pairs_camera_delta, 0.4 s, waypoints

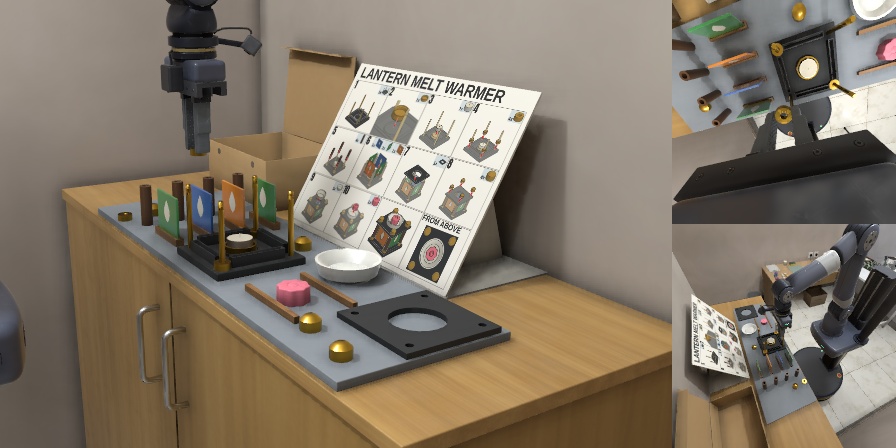R -200 -118 1215, -1 96 29, 55 24 -80, 23. Base. Camera 414, 1 -96 -29

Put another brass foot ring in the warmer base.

position x=-12 y=+10 z=-20 rotation rx=-0.1 ry=-0.6 rz=-0.3 grip=-10 | base forward=+0 left=+0 turn_left=+0.1
